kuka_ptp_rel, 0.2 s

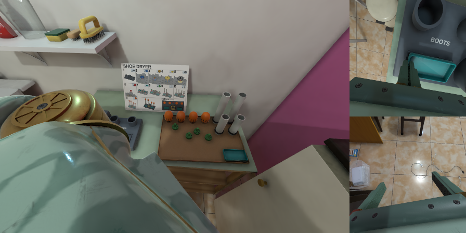R joints -21 -1 53 33 124 22 112, -203 -455 516, -41 -42 -81, -84 51 16, 110. L joints 98 137 -131 61 132 -58 -23, -126 735 848, 9 9 -99, 72 -70 0, 2. Torso joints 355. Base. Head 50 49. Camera 110 60 1389, 43 50 -75, 76 -65 0

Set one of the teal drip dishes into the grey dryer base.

R: PTP_REL {A1 -0.11, A2 -0.18, A3 -0.03, A4 0.40, A5 0.18, A6 0.20, A7 -0.28}
L: PTP_REL {A1 0.23, A2 -1.72, A3 -1.00, A4 -2.00, A5 0.87, A6 -2.29, A7 0.93}
L: GRIP(0.1)
